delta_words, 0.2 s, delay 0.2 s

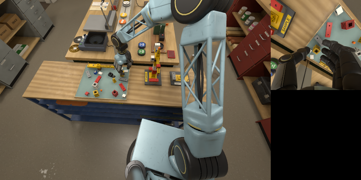R -84 719 596, 1 100 1, -85 2 -52, 37, tips 0 -31 176, 30 29 178, 0 29 178, -30 28 178. Base. Camera 1701, 0 87 49, 100 0 0

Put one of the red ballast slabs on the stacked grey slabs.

R left 44 down 77 near 48 tipaway 0 close 1t500500500i500500500m500500500r500500500
